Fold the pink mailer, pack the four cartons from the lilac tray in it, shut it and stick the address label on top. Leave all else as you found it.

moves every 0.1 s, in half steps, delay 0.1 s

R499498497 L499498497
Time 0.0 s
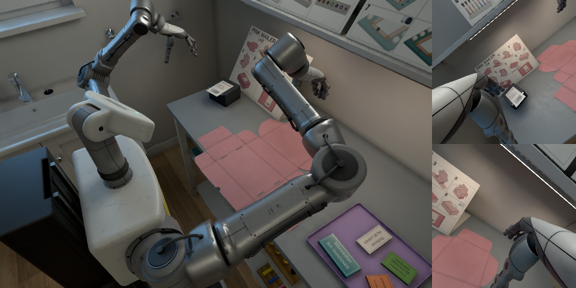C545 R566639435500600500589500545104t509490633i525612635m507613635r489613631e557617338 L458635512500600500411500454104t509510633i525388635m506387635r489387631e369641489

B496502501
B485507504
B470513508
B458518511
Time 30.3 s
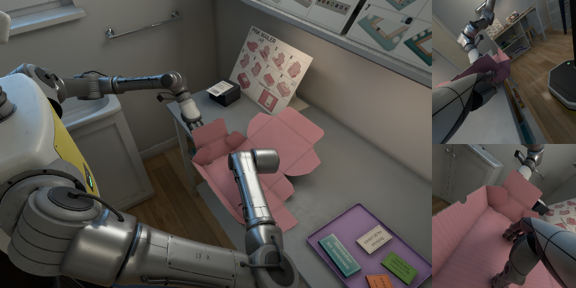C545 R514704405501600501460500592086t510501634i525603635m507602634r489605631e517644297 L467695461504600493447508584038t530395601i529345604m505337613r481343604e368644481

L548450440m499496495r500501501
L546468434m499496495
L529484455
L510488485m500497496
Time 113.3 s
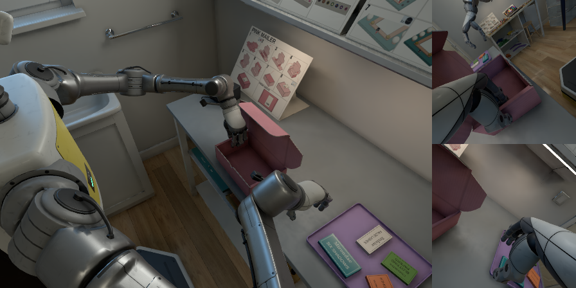C545 R556674350507600504588492547062t512512634i525590635m506590635r489591632e514613248 L507694443500600500453500588010t516468633i525442635m507443634r489444631e412638476

R568550450499506504500 L492406510500490500500i500491500r500491500
R568550450499506504500 L484420524497478501500t499503501i500492501m500492501r500490500
R567550451499506504500 L476446538497468503500t499505500i499492500m500491500r500490500
R567550451497506503500e504508510 L475464546497464503500t499505500i499493500m500491500r500491500e457482526
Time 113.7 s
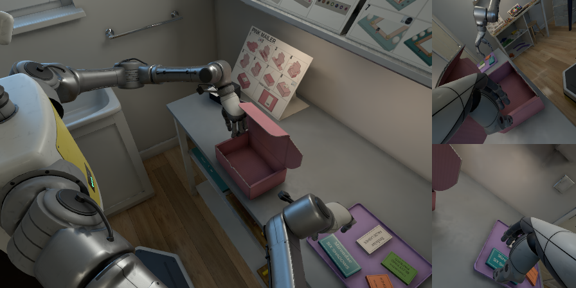C545 R571686339503600502590496544062t512512634i525590635m506590635r489591632e513615246 L506678446500600499444500583024t515472634i525432635m507432636r489432631e407632482

R551536464 L475472546497462503500t499503500e454484523
R524514484 L475474546495462502500t500500501i500498500
L473474545495462502500t500498500
L473474545497462503500
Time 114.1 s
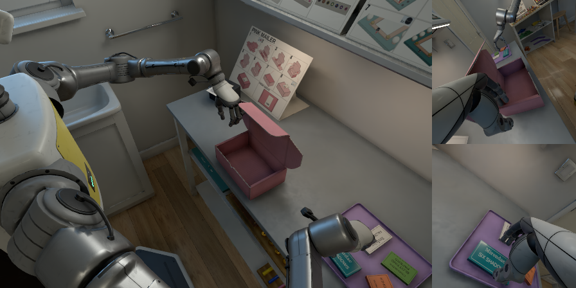C545 R580692333502600501590498543062t512512634i525590635m506590635r489591632e513615247 L501672456498600496424501565034t514476634i525426635m507425636r489425631e396629487

L473474545497462503500
L476476544497462501500
L475476546497462501500
L474474543497462503500
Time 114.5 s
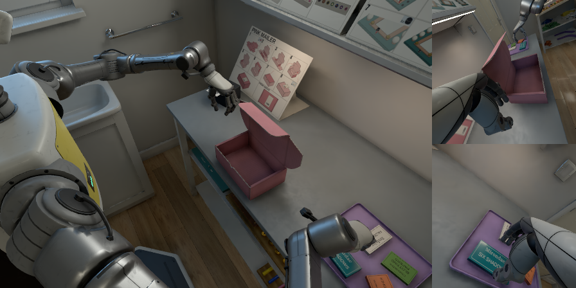C545 R579692333502600501591497542062t512512634i525590635m506590635r489591632e513615247 L496667465498600493409501541033t515474634i525425635m507425636r489425631e387627489

L478480532497472503500
L490490515
hold
L500500500502500501500
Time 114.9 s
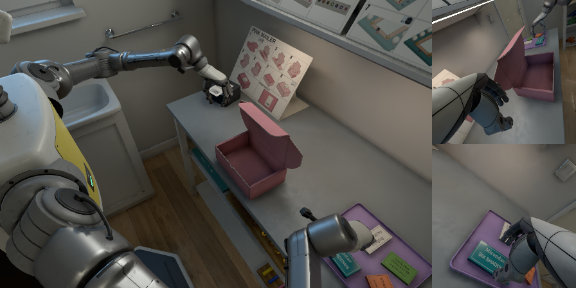C545 R579692333502600501591497542062t512512634i525590635m506590635r489591632e513615247 L493664471498600491403500526033t515474634i525425635m507425636r489425631e383626490

hold
L496498499
hold
hold
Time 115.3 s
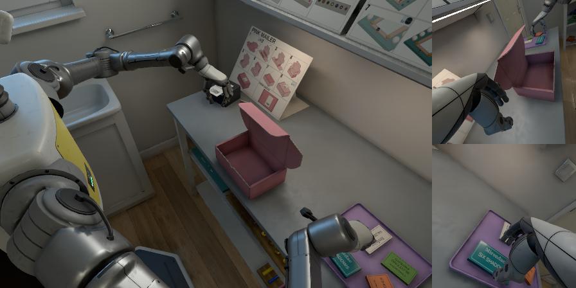C545 R580692333502600501591497542062t512512634i525590635m506590635r489591632e513615247 L493664471497600492403500525033t515474634i525425635m507425636r489425631e383626490

hold
R498496499
hold
hold
hold
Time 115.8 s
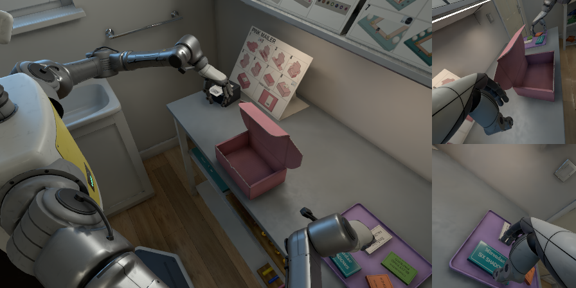C545 R580692333502600501591497542062t512512634i525590635m506590635r489591632e513615247 L493664471497600492403499526033t515474634i525425635m507425636r489425631e383626490

R496524500500502500500
R496548500
R498548499
R500532500
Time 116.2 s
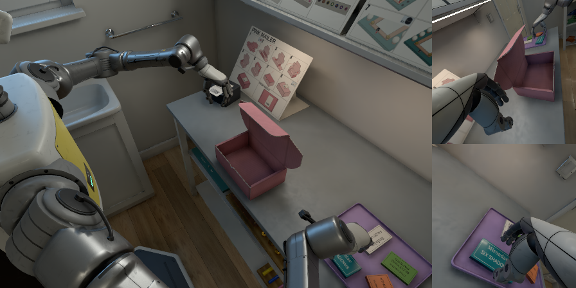C545 R579698333502600501591498542062t512512634i525590635m506590635r489591632e513620249 L493664471497600492403500526033t515474634i525425635m507425636r489425631e383626490

R506516502
R509504506
hold
R498500499
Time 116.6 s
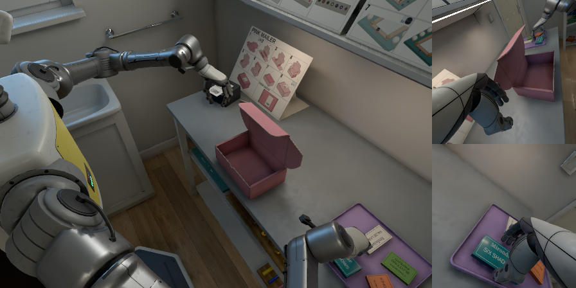C545 R581701334502600501591498542062t512512634i525590635m506590635r489591632e513622251 L493664471497600492403500526033t515474634i525425635m507425636r489425631e383626490

R496506499
R496512499
R498508499
hold
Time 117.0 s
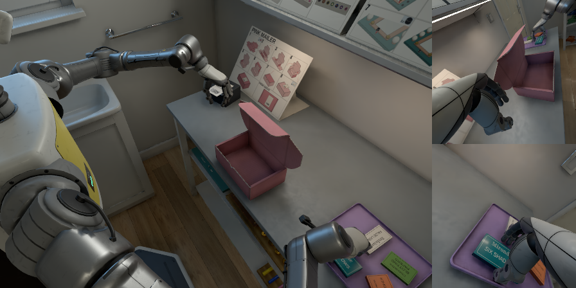C545 R581703334502600501591498541062t512512634i525590635m506590635r489591632e513623251 L493664471497600492403500526033t515474634i525425635m507425636r489425631e383626490

hold
Rt500502500i500498500m500498500r500498500
Rt501505500i500495500m500495500r500495500
hold
Ri500495500m500495500r500495500
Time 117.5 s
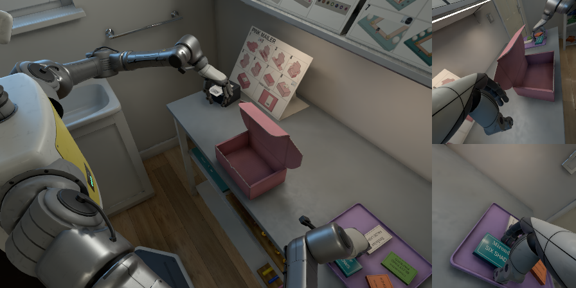C545 R581703334502600501591498542056t513514634i525586635m506586635r489587632e513623251 L493664471497600492403500526033t515474634i525425635m507425636r489425631e383626490

Rt501504500i500495500m500495500r500495500
Rt500499500i500499500m500499500r500495500
Rt500505500i500498500r500495500
Rt501512498i500496499m500499499r500498500
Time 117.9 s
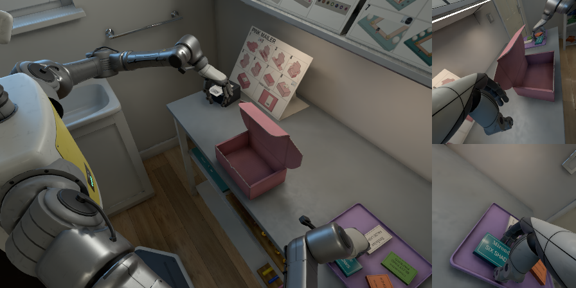C545 R581703334502600501591498542055t512514634i525584636m506584635r489583632e513623251 L493664471497600492403500526033t515474634i525425635m507425636r489425631e383626490

Rt501517498i499493499m500497499
Rt501516498r500498499
R498494499t501515498i499491499m500495499
R498468499t501515498
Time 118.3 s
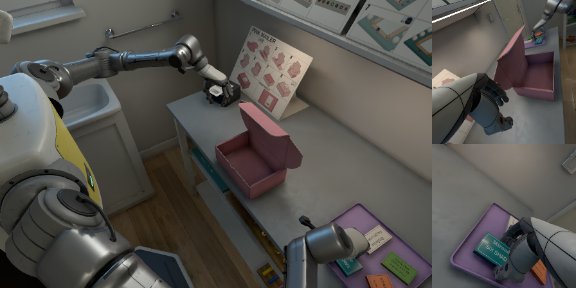C545 R581703334502600501591498542052t513516634i524584635m506584635r489584631e513623251 L493664471497600492403500526033t515474634i525425635m507425636r489425631e383626490

R498442499t501515498
R498450499t501515498i500492499r500498500
Rt501515498
Rt501515498
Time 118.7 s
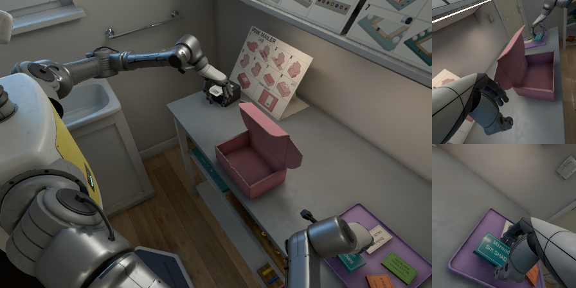C545 R580695334503600501591497542052t513516634i525583635m506584635r489584631e513619249 L493664471497600492403500526033t515474634i525425635m507425636r489425631e383626490

R500498500t501515498
Rt501515498
Rt501515498
R483488517t501515498
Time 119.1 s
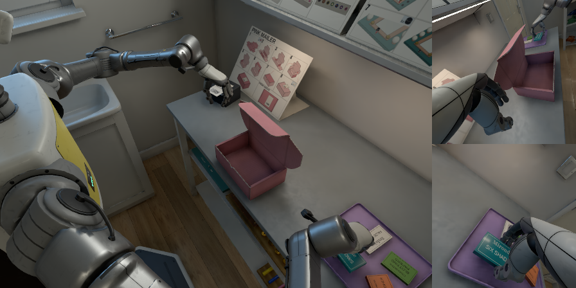C545 R581695334502600501591498542052t513516634i525583635m507584635r489584632e513618249 L493664471497600492403499526033t515474634i525425635m507425636r489425631e383626490

R455474547500498500500t501515498e511498515
R435462571500494500500t501515498e514500523
R430458577500494500500t500515498e516506530
R430460577500496500500t500515498e519508538
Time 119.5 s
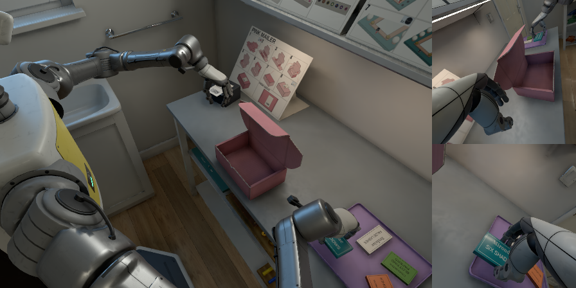C545 R570689346503600501590497544052t513516634i525583635m507584635r489584632e515619252 L493664471497600492403499526033t515474634i525425635m507425636r489425631e383626490

R429462579500496500500t500515498
R429462579499494502500t500515498
R431464580499494502500t500515498
R430470582t500515498
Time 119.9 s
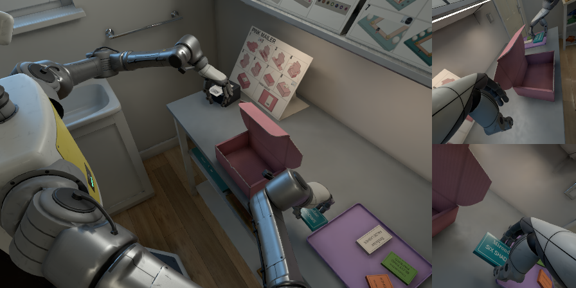C545 R555681363502600501588497547052t513516634i525583635m507584635r489584632e519622262 L493664471497600492403499526033t515474634i525425635m507425636r489425631e383626490

R432478585500496500500t500515498e520522575
R433484587500496500500t500515498e518522583
R434492588500496500500t500515498e515526592
R436498589500496500500t500515498e509532594
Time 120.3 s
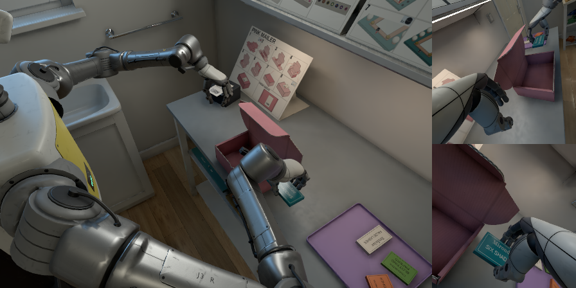C545 R541679381502600501587497549052t513516634i525583635m507584635r489584632e523627279 L493664471497600492403499526033t515474634i525425635m507425636r489425631e383626490

R438500589500496500500t500515498e504530598
R441502593t500515498e498530602
R443506593t500515498e492526605
R449524583t500515498e486528594
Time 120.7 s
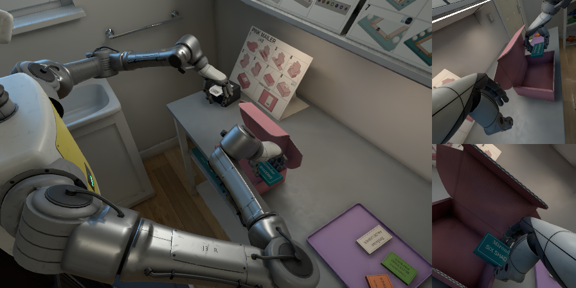C545 R529680401502600501586498550052t513516634i525583635m507584635r489584632e523633300 L493664471497600492403499526033t515474634i525425635m507425636r489425631e383626490

R461550564t500515498m500496500e478536571
R475578540t500515498e472544543
R490596515t500515498e470548516
R498590499t500515498e474542500
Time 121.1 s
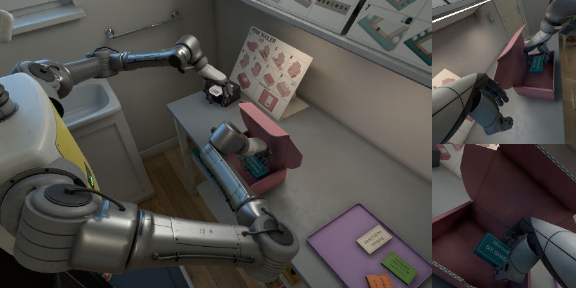C545 R524694411502600500586498550052t513516634i525583635m507584635r489584632e517641310 L493664471497600492403500526033t515474634i525425635m507425636r489425631e383626490

R500566494t500515498
R500536494t500508499i500496499m500498499r500499500
Rt500501500i500500501m500499500r500501500
Rt500499500i500501500m500501500
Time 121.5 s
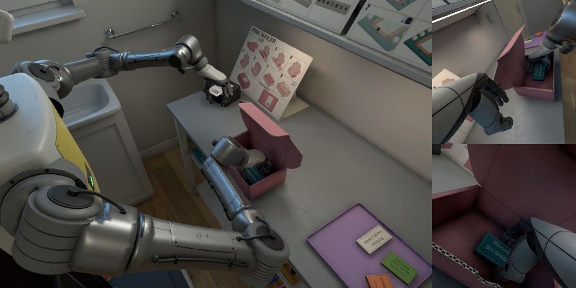C545 R524704411502600501586497550053t513515634i525584635m507584635r489584632e515646310 L493664471497600492403500526033t515474634i525425635m507425636r489425631e383626490

R499500497r500501500
Rt500499500i500501500m500501500r500501500
Rt500499500i500501500m500502500r500502500
Rt499495500i500505500m500505500r500505500
Rt499493500i500506500m500507500r500507500
Rt499492500m500505500
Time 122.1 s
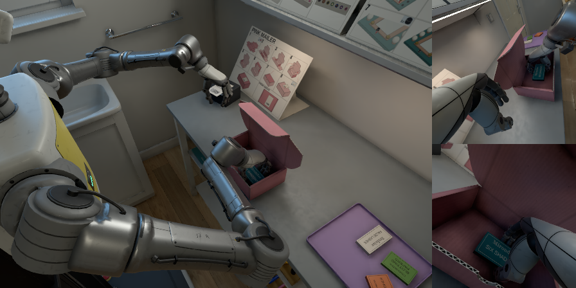C545 R524704411502600501586498550059t512513634i525588636m507588636r489588632e515646310 L493664471497600492403500526033t515474634i525425635m507425636r489425631e383626490

Rt499494500
Rt499496500
hold
hold
Rt500499500
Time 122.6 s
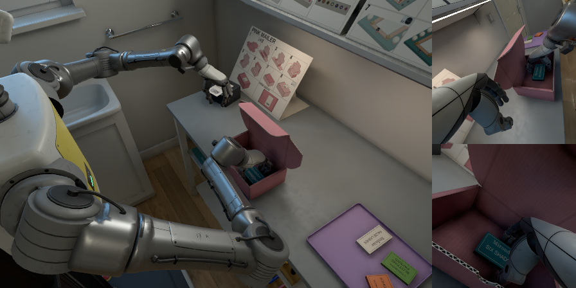C545 R524704411502600501586498550069t511507634i525592636m507592636r489592632e515646310 L493664471497600492403500526033t515474634i525425635m507425636r489425631e383626490

R500474496
R500432496t500501500
R500398496t501503500i500497500m500496500r500497500e530452501
R504386491t501505500r500496500e534444501
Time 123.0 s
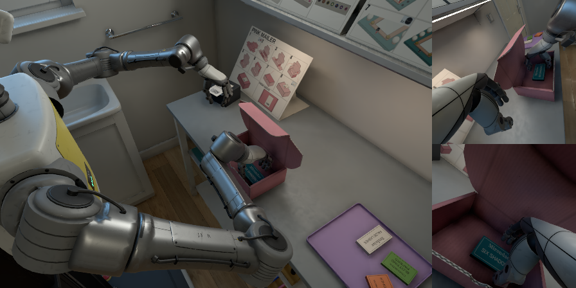C545 R524692411502600501586497550068t511507634i525591636m507591636r489592632e518641309 L493664471497600492403500526033t515474634i525425635m507425636r489425631e383626490

R517406468t501505500e531450476
R535442434t501505500e525462439
R547472409499502502500t500504500i499497500m500498500e516470412
R553488401499506502500t500501500i500499500m499500500e506478403
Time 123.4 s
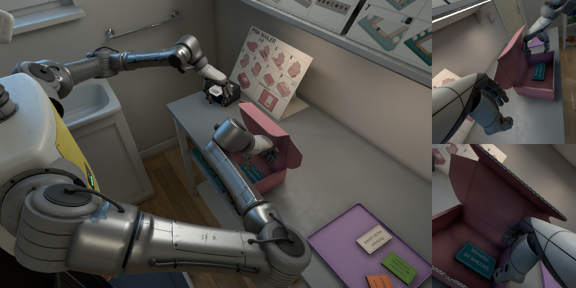C545 R530679399502600501587497550059t512513634i525588636m507588636r489589632e523633297 L493664471497600491403500526033t515474634i525425635m507425636r489425631e383626490

R554496403500516500500t500501500e500482414
R554500408500526500500m500501500e496488429
R555502417500534500500e494492446
R555502427498538499500
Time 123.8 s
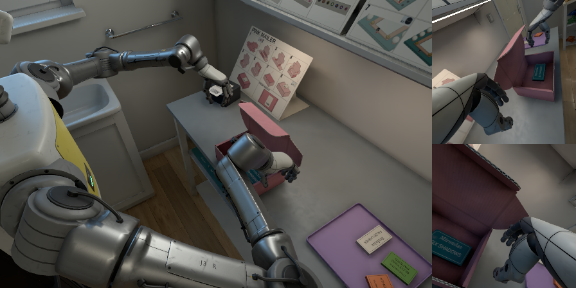C545 R542679380502600502594498535058t513514634i525588636m506588636r489589632e522630281 L493664471497600492403500526033t515474634i525425635m507425636r489425631e383626490

R553504437498538499500
R555506444498538499500
R556508451500538500500
R560508457498538499500e500502504
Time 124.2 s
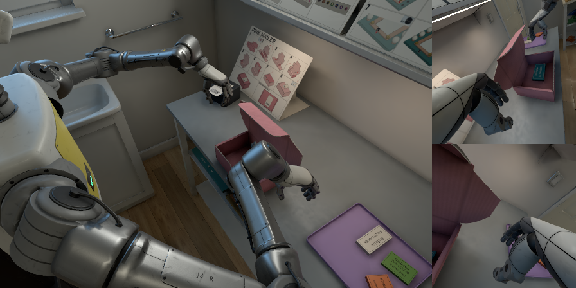C545 R554680368502600501600498507058t513514634i525588636m507588636r489589632e521630276 L493664471497600492403500526033t515474634i525425635m507425636r489425631e383626490

R562510464498538499500e504500512
R563512467499538497500e504504521
R564512470499538497500e503508525
R564510470501540498500e503506529
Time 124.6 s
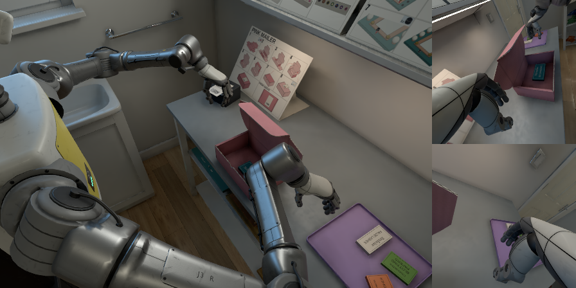C545 R567683361502600499598498480058t513514634i525588636m507588636r489589632e521631279 L493664471497600492403500526033t515474634i525425635m507425636r489425631e383626490

R563510472500540500500
R565512472498538499500
R565512472499538497500
R563512472499538497500
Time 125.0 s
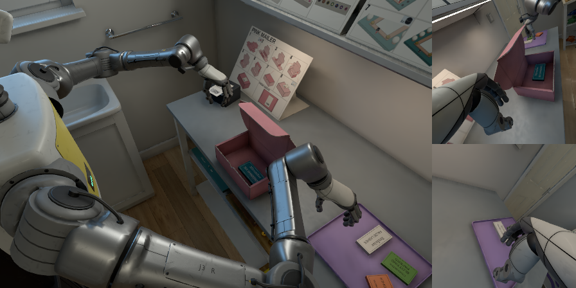C545 R581686355501600499588498453058t513514634i525588636m507588636r489589632e522632285 L493664471497600492403500526033t515474634i525425635m507425636r489425631e383626490

R565510472501538498500
R565510472501538498500
R563512472499538497500
R565512472499538497500e508488570
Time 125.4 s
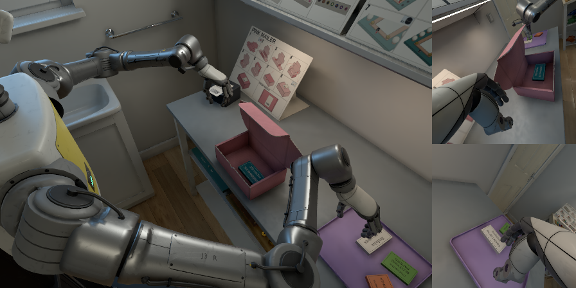C545 R595689349501600498571498430058t513514634i525588636m507588636r489589632e523632296 L493664471497600492403500526033t515474634i525425635m507425636r489425631e383626490

R565512472499538497500
R567510473499538497500
R549506479499528497500
R522500489499514497500
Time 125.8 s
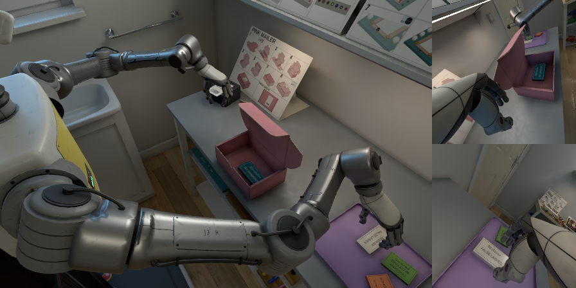C545 R608692344500600498551498414058t513514634i525588636m507588636r489589632e524628312 L493664471497600492403499526033t515474634i525425635m507425636r489425631e383626490

hold
R497496497
hold
hold
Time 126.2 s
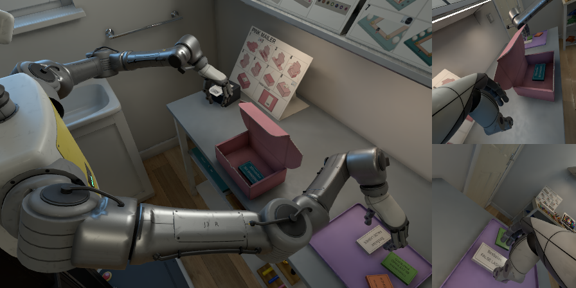C545 R609692343501600498550498413058t513514634i525588636m507588636r489589632e524628314 L493664471497600492403500526033t515474634i525425635m507425636r489425631e383626490

R496528499
R494554498500502500500
R494558500
R494540500501502498500
